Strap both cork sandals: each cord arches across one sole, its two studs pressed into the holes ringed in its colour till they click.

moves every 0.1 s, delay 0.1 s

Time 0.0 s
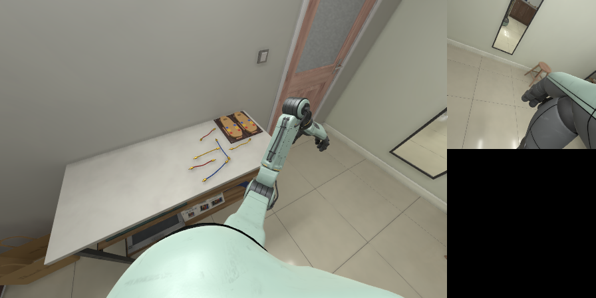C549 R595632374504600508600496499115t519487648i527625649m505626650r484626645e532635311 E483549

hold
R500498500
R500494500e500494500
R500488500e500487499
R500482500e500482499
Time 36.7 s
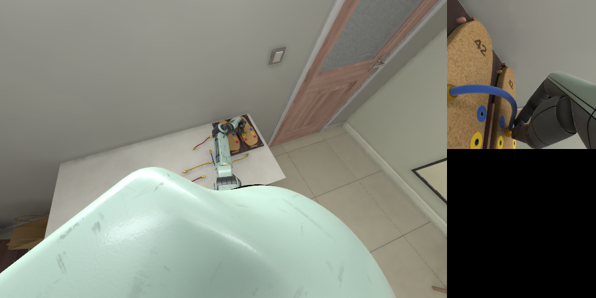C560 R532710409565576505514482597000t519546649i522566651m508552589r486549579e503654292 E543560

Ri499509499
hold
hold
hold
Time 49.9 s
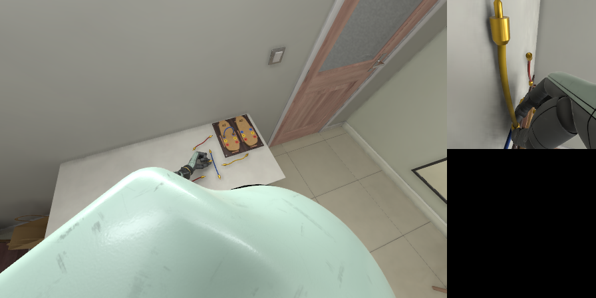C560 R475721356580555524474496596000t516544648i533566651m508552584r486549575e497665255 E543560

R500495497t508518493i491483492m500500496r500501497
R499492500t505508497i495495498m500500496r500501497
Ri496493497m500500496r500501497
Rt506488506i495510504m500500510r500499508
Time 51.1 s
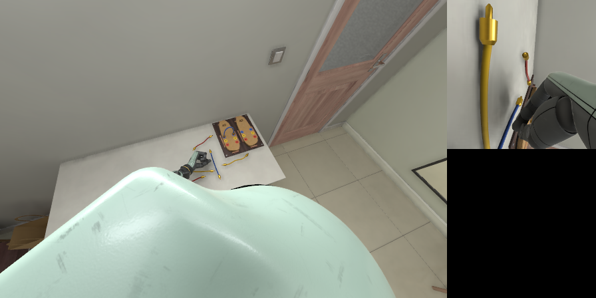C560 R475719354580555523474498596000t511555645i524557649m508552585r486548576e499665253 E543560

Rt505490502i500512503m500500501r500500501
Rt504482503i499519504m500500505r500499504
Rt504481502i500514501m500500505r500499505
Rt503488501i498516501r500500503
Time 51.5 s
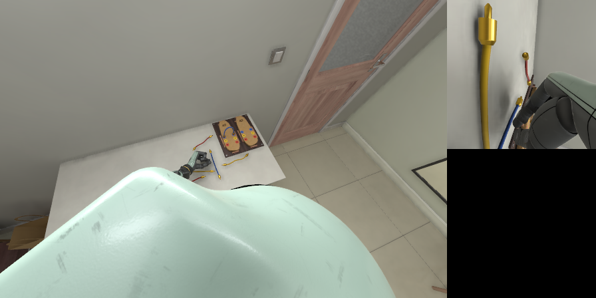C560 R475719354580555523474498596000t515541647i524567652m508552587r486548578e499665253 E543560

Ri497513500
Ri498505499m500500501
Rt501500500i499499498
hold
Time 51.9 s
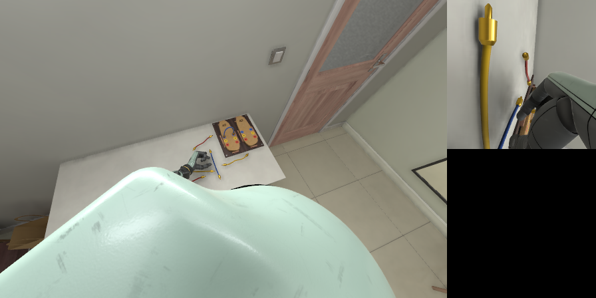C560 R475719354580555523474498596014t518533648i522579651m508552590r486548580e499665253 E543560

Rt501501501
R499497500i499500500
R496491499
R493486497i499500500
R493485497
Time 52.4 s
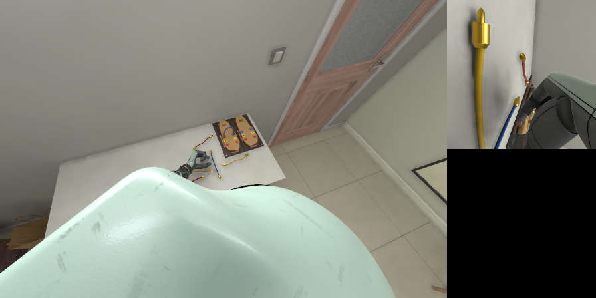C560 R474716354580555523474498596012t519534649i521578650m508552590r486548580e499665253 E543560

R495487498
hold
R499498500
hold
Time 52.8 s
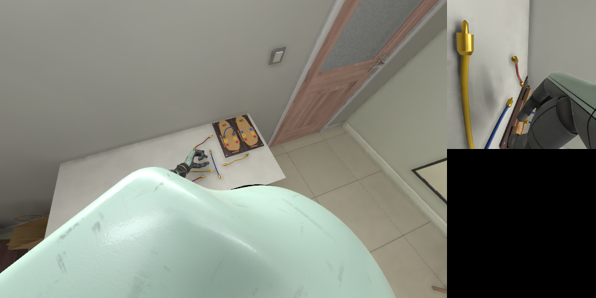C560 R472712353580555523474498596012t519534649i521578650m508552590r486548580e498665253 E543560

hold
R501489498500501500500
R502481494500504500500
R504494481500510500500
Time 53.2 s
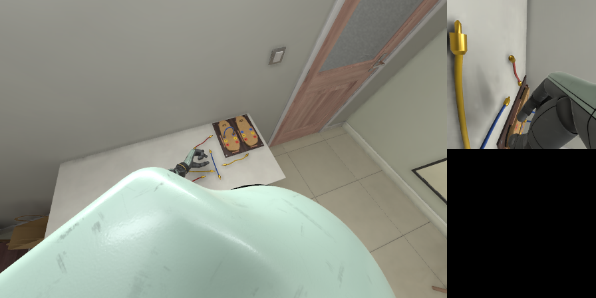C560 R472709352580555522475498597012t519534649i521578650m508552590r486548580e499665253 E543560

R506510471500516500500
R505512474500516499500
R503509483499514499500
R502505492499509500500
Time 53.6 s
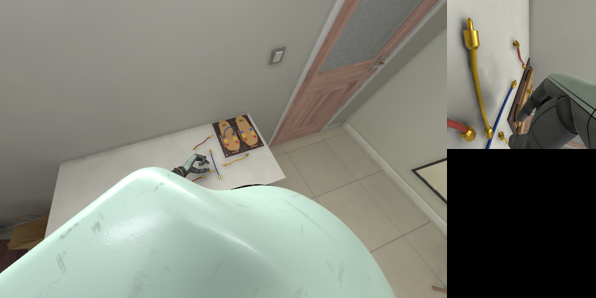C560 R474711341583555505495498600012t519534649i521578650m508552590r486548580e497665254 E543560

hold
R500500499
hold
R500502500
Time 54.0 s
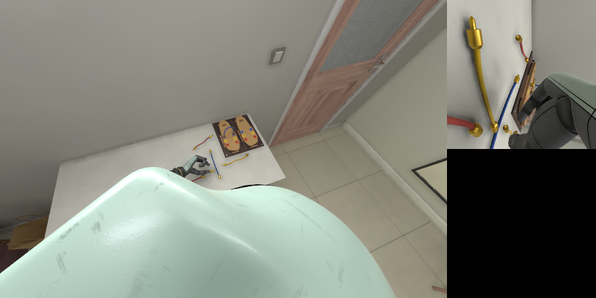C560 R475712340583555500501499600012t519534649i521578650m508552590r486548580e495665255 E543560

R502512501
R504521501500500501500
R506523500
R506519500
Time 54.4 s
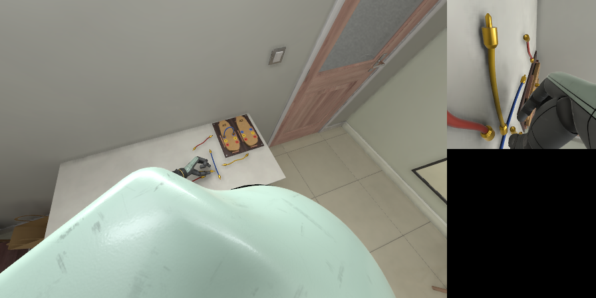C560 R476718340583556500501499600012t519534649i521578650m508552590r486548580e495665255 E543560

R505514500
R504509500
hold
R501501499
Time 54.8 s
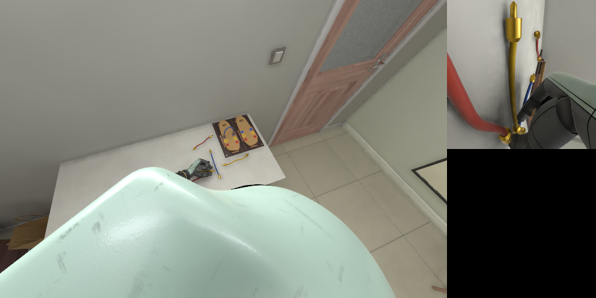C560 R478724340583556500501499600012t519534649i521578650m508552590r486548580e495665255 E543560

Rt500502500i500498500
R500501500t501505500i501494500
Rt501505500
Rt501505500i501493500
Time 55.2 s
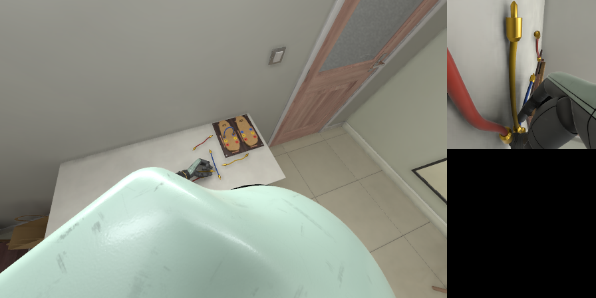C560 R478724340583556500501498600009t519537649i520577651m508552590r486548580e495665255 E543560

Rt500505500i501492500
Rt500505500i501491499
Rt500505500i501489499
Rt500501500i501492499
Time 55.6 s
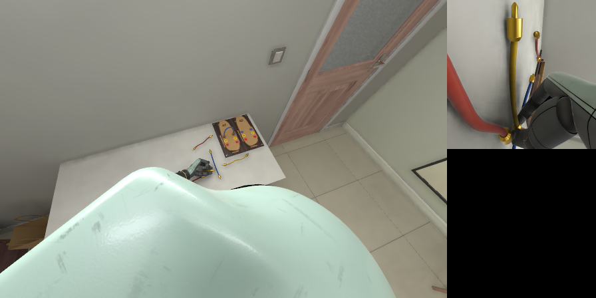C560 R478724340583556500501498600002t519542649i521573652m508552590r486548580e495665255 E543560

Rt501509497i502485495m500500498r500500499
Rt502519493i504478491m500499496r500500496
R501501499t503525490i505472488
R501498499i505473489m500500496r500500496
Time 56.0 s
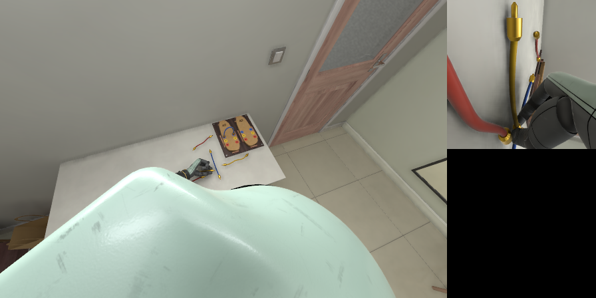C560 R478724340583556501501498600000t519543649i521571651m508552587r486548577e495665255 E543560

R501495499i504472488m500500496r500500497
R500490500t504523491m500500496r500500497
R500487500t504517495i501478492m500500496r500501497
R500491499t505510497i496486495m500500496r500501497
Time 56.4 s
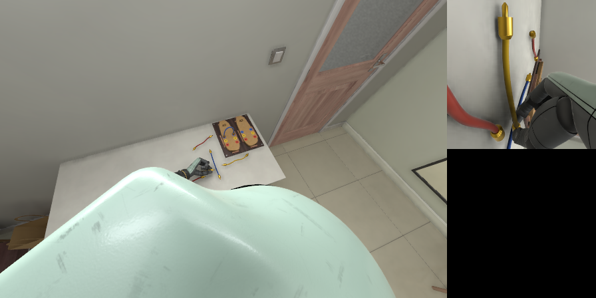C560 R478720340583556500501499600000t516545648i528569651m508552582r486548573e496665255 E543560

Rt507510497m500500496r500501497
Rr500501497
Rt504513496i502487496m500501498
hold
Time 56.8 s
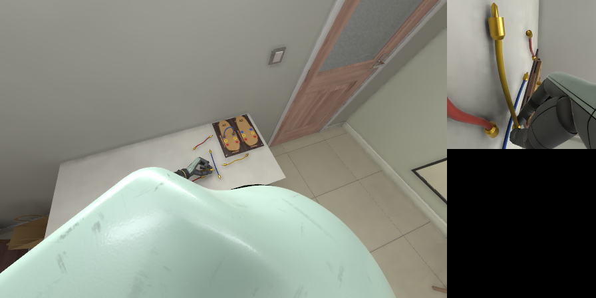C560 R478719340583556500501499600000t521542649i521570651m508552578r486550569e496665254 E543560

Rm500502498r500502499
hold
R499492501500500503500
R498479502501501510500
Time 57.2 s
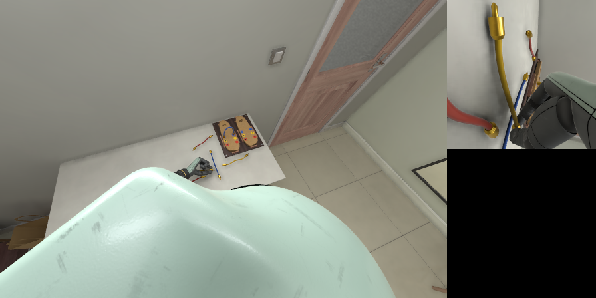C560 R478719340582557500501499600001t521542649i521570651m508554576r486552568e496665254 E543560

R498469502501503516500t502514496i503485495
R499464503501504520500t502516495i503483494
R499463504502504522500t502520493i503479492
R501464505503506525500t503522492i504477491
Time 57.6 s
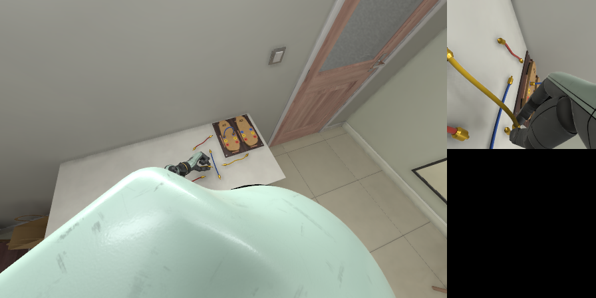C560 R476705341565576498505498600001t521542649i522570651m508554576r486552568e500666251 E543560

R503466507503509528500t503525491i504475490
R507473508504510530500t503526490i504474489
R512482508505511530500
R519489509500514526500t503523492i503476491
